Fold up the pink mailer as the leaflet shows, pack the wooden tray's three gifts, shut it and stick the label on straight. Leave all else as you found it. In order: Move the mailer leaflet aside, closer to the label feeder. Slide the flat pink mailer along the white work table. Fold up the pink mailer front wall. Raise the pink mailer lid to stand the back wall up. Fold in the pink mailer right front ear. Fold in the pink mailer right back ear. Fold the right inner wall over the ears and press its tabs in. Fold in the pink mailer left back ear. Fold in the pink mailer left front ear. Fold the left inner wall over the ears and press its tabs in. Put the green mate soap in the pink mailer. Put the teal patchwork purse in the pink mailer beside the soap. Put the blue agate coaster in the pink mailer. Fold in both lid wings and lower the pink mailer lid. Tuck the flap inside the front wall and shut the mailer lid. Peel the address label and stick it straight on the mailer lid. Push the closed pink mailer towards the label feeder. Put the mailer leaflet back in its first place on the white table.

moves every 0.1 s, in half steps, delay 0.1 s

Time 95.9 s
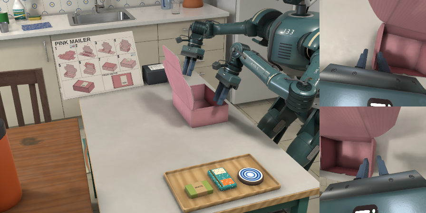C526 R525648631471590467441510580025e561618717 L551654562460591489473500596033e611625510

R458476519487464501503 L474510398498498510507
R456474520487462501500 L474510398498500510500e565490464
R456474517487462501500 L473512401496500511507e559486470
R458476519487462501500 L475512399496500511500e554492476
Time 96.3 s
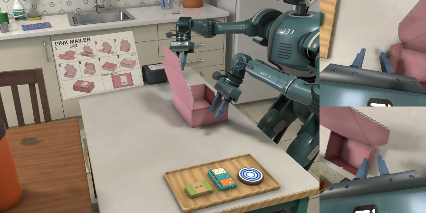C526 R516642635482586452422517560028e563618722 L546656540453587487472500596047e625624501

R461478516489462502500 L475512402496500511507e548498482
R461476513489462502500 L475512399496498511500
R464476511487462501503 L475512399496498511507
R467478508487464501500 L475512399498498510500
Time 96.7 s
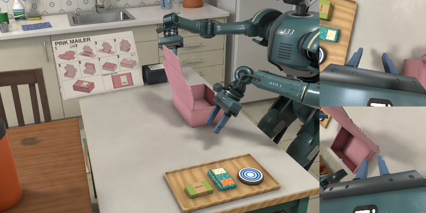C526 R508637639496581441408521534028e562618719 L540659519447583484472500596061e636623497

R470480505489464502500 L476512401497500508500
R473480503489462502500 L476512401496500511500
R476480497490462501500 L476514401496498511500
R479480494490464501500 L478512399496498511500
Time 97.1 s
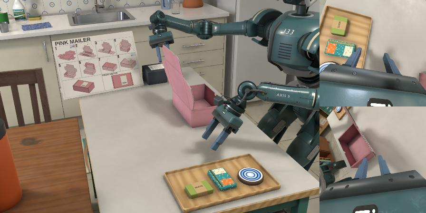C526 R501633640513575435403522506031e557616710 L535661497441579483472500596064e641623495

R482482492489466502500 L478512399498500510503
R488486492490470501500 L478512399497500508500e490502504
R492490491493476501500 L479512407497498508500e483500505
R495494491496482501500 L481510418497498508500
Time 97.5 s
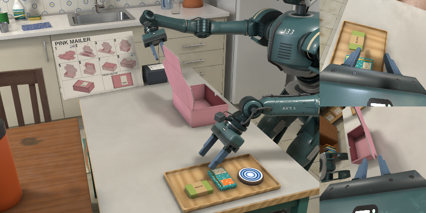C526 R498629638529570435404522481031e552610695 L530664476436574481471500596067e640624496

R499496496497488500500 L486508435498500507500
L489504451498500507500
L493502468
L497502487
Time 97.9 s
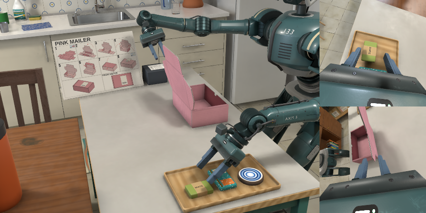C526 R498629637534569436406521473031e551606687 L528665463432571480471500596067e636625497

hold
hold
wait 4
L503500500
hold
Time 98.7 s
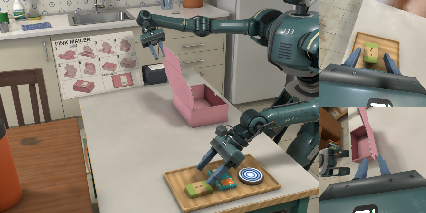C526 R498629637534569436406521473031e551606688 L527665462432571479471500596067e636625497

L500500500
hold
L499504501
L497524500500496500500
L493544498500494500500
L488548495500496500500
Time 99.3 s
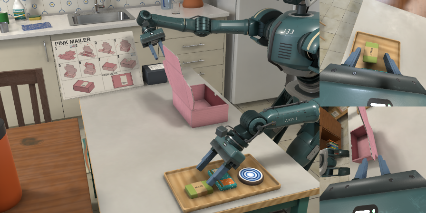C526 R498629637534569436406521473031e551606688 L527667462433571479470500595067e635626497

L482538495500498500500
L482526495500498500500
L486518496
L492508497
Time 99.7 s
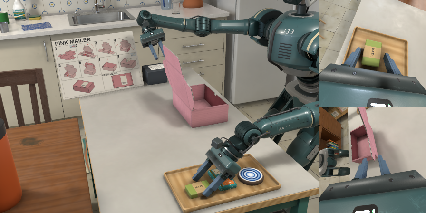C526 R498629637534569436406521473031e551606688 L524676461433571477468500595067e630629500

hold
hold
L501500501500500500496
hold
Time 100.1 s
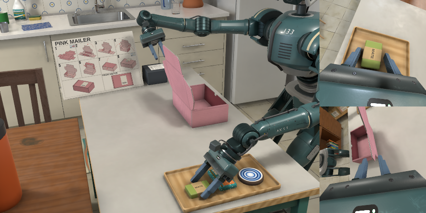C526 R498629637534569436406521473031e551606688 L523677460433571477467500595067e629630501

L500500500
L500500500500500500496
hold
L500500500500500500496
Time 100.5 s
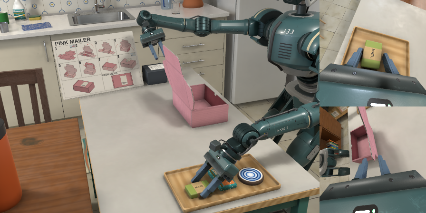C526 R498629637534569436406521473031e551606688 L523677461433571477467500595059e629630501

hold
L500500500500500500496
hold
L500500500500500500496
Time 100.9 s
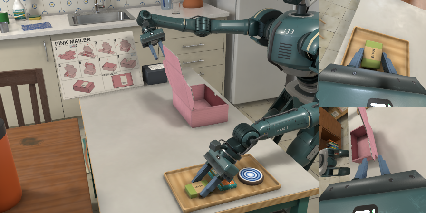C526 R498629637534569436406521473031e551606688 L523677461433571477467500595051e629630501

hold
L500500500500500500496
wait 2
L499456499
L500418506499502499500
R500500500 L512428540497514497500
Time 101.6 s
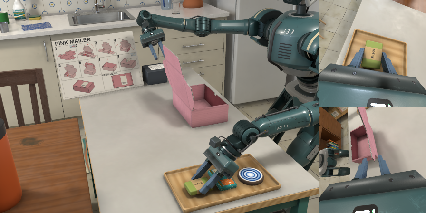C526 R498629637534569436406521473031e551606688 L523671460433571477467500595049e629629500

L524466575496528493500
L530488594496534490500e545482482
L529488600496536490500
L532486603495536488500
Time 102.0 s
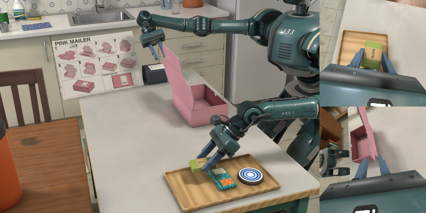C526 R498629637534569436406521473031e551606687 L528663476434574488486504599049e637624497

L532486603495536488500
L530484604494536490500
L529482605495538491500
L529480605496538490500
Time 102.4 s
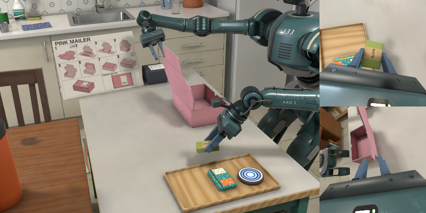C526 R498629637534569436406521473031e551606687 L534660498438579501513509599049e643622495

L529480602495536488500
L528480604495536488500
L525478604496538490500
L524480602496536490500
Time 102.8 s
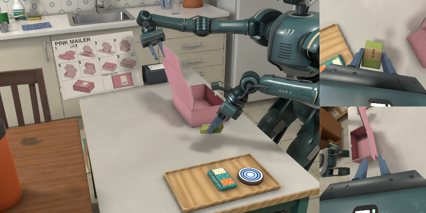C526 R498629637534569436406521473031e551606687 L541656520447584513539510591049e642620495

L524482599495536488500e468494507
L521484599495536488500e458490510
L520486598495536491500
L518490596495536491500
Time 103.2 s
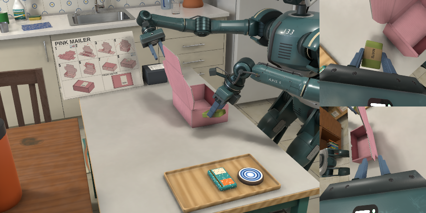C526 R498629637534569436406521473031e551606687 L545652542459588523563509577049e635619496

L516492593495536488500
L513494593495536488500
L509500591496536490500
L507504590496534490500
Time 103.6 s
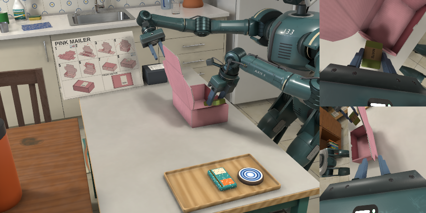C526 R498629637534569436406521473031e551606687 L548651562473592528582507557049e623619501

L505508587494534490500
L502512587495536491500
L498522579496534490500
L498554549498520494500e468518533
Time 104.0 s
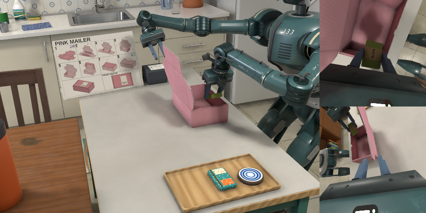C526 R498629637534569436406521473031e551606687 L549653580488595530594502534049e608620511

L499584520499508499500e499530508
L501592501
L500580497
L500564500
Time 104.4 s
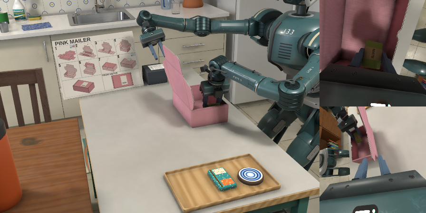C526 R498629637534569436406521473031e551606687 L549670585492595530596500528049e605626516

L500546500500498500510
L500526500500498500508
L499508499500500500500
L500500500
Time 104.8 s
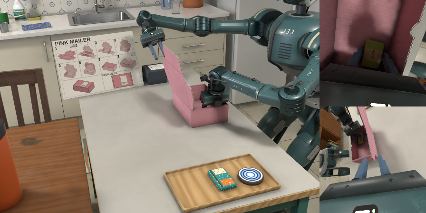C526 R498629637534569436406521473031e551606687 L549678584491595530596500528058e607631516

hold
hold
L500454500
L500408500
L499386499
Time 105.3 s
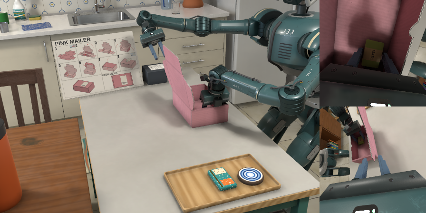C526 R498629637534569436406521473031e551606687 L549675585492595530596500528058e606630516

L500396494500498500506
L502428472500488500500
L505464445500476500510
L505492424499468499500e547486456
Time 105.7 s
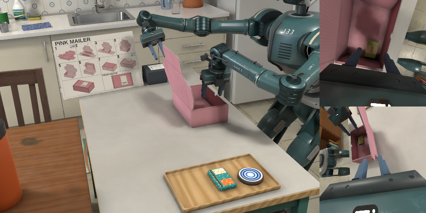C526 R498629637534569436406521473031e551606687 L549654582490595529595500532064e605621514

L502506415499464499507
L501510411500460500500
L500510409500460500508
L499510408500462500500
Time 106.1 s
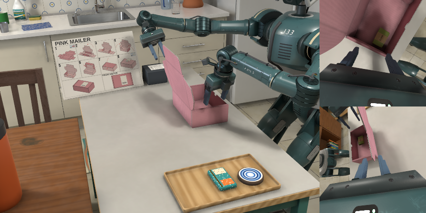C526 R498629637534569436406521473031e551606687 L550654565483595526583500555078e616619505

L497512409500462500507
L497512409500462500500
L497512409499462499508
L496512408499460499500
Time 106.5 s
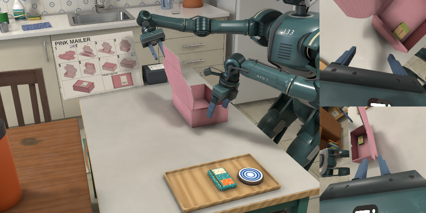C526 R498629637534569436406521473031e551606687 L549656545476595520565500576093e627619499

L493512407500462500508e533490486
L492512406500462500500
L492512406500462500500
L493514405500460500500
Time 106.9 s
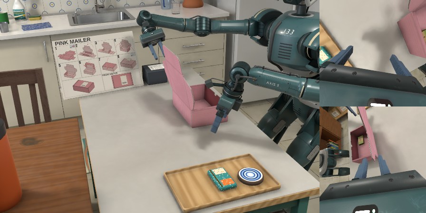C526 R498629637534569436406521473031e551606687 L548658526472595513540500592109e634618496

L493514405497462500500
L493512405497462500500
L492514403500462500500
L493514402500462500500
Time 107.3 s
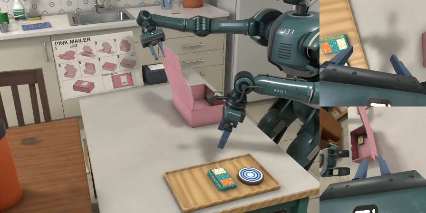C526 R498629637534569436406521473031e551606687 L547661505470595504513500599109e637618495

L495514403500462500500
L494512412499464501500
L496510426499470501500
L496508442499478499500e487494503
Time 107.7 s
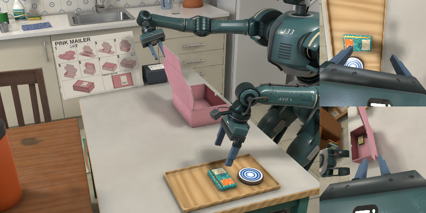C526 R498629637534569436406521473031e551606687 L546664485469595496485499599109e636619496

L497504457499484499500
L499502477
hold
hold
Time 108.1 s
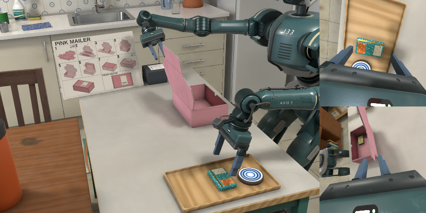C526 R498629637534569436406521473031e551606687 L545665475471595492473500596109e634618496

L500500500
L499504499500498500500
L499524496
L499546493
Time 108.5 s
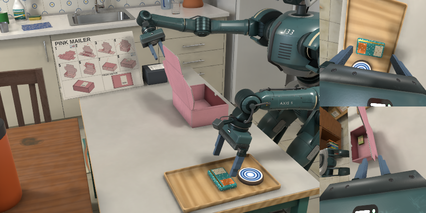C526 R498629637534569436406521473031e551606687 L545666475470595491472500596109e634618496

L496550493
L493542495
L492532497
L493524498
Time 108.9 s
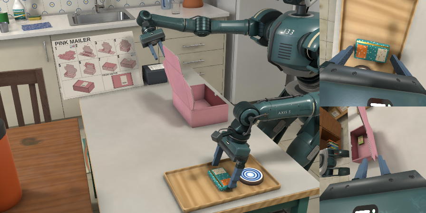C526 R498629637534569436406521473031e551606687 L544676474471595491472500596109e633622497

L496512498
hold
hold
L500500500500500500496
hold
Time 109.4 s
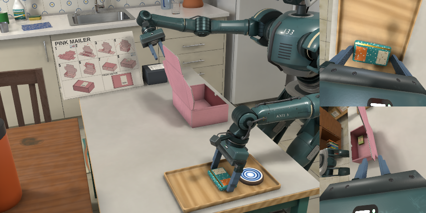C526 R498629637534569436406521473031e551606687 L543678473471595491472500596109e631623498

hold
L500500500500500500496
hold
L500500500500500500496
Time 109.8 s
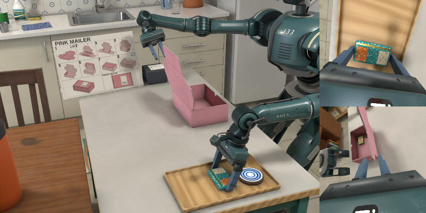C526 R498629637534569436406521473031e551606687 L543678473471595491472500596101e631623498

hold
L500500500500500500496
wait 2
L500454500
L501414507
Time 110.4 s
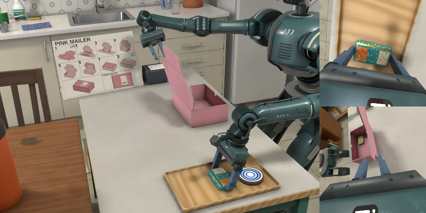C526 R498629637534569436406521473031e551606687 L543677473471595491472500596099e631623498

L505422541
L509460580
L512478601e522490491
L513480606e516490494
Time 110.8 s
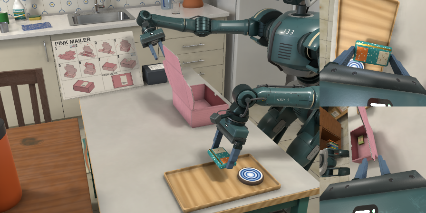C526 R498629637534569436406521473031e551606687 L544664485470595491472501596099e634619496

L513480608e506492498
L513482606
L511482605
L509482607
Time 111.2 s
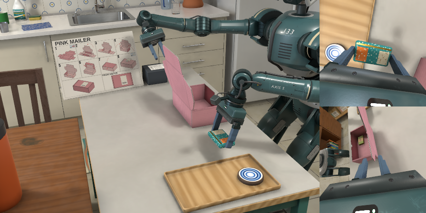C526 R498629637534569436406521473031e551606687 L547660507470595491472501596099e636617496

L506482607
L503482606
L499484608
L495486606e445500525
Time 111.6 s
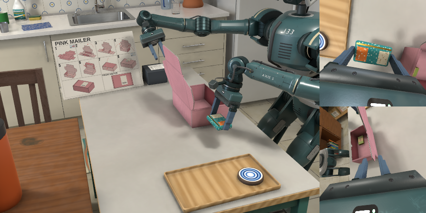C526 R498629637534569436406521473031e551606687 L548656530470595491472501596099e629618498

L491488607e437498532
L485490607e429498541
L479492606
L472494605
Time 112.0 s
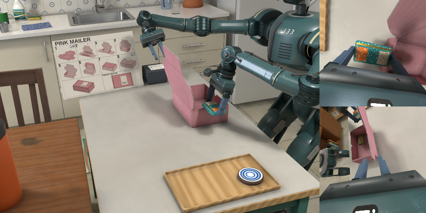C526 R498629637534569436406521473031e551606687 L546654553471595491472501596099e616618505

L467498601
L460504600
L450508595501500501500
L448516586
